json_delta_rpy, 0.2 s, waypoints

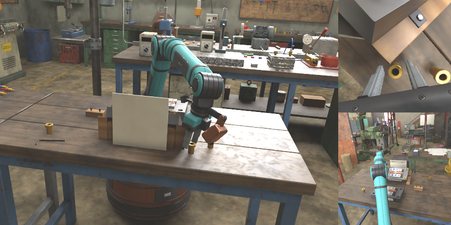R 746 460 42, -6 -19 -98, -95 32 0, 45. Base. Camera 1677 691 524, -88 -30 -36, -34 94 5

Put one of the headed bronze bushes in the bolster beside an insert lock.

{"arm": {"position": {"x": 0.1, "y": 0.1, "z": -0.5}, "grip": 0.04}, "base": {"forward": -0.1, "left": -0.2, "turn_left": 0.0}}
